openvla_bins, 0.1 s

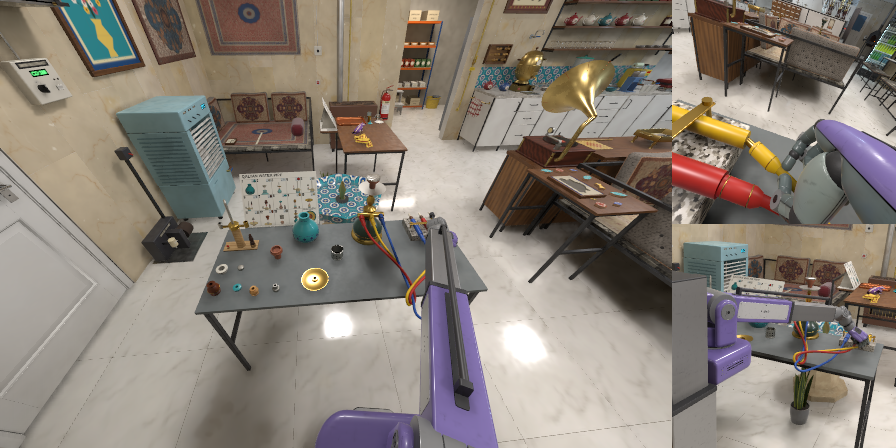R 538 94 1136, -1 47 88, 100 4 -1, 0, tips 17 38 103, 19 58 106, 7 33 70, -8 29 64, -17 31 57. Base. Camera 858, 0 -76 -65

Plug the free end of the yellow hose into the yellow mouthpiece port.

128 128 128 128 128 128 0 128 128 128 128 128 128 128 128 128 128 128 128 128 128 128 128 128 128
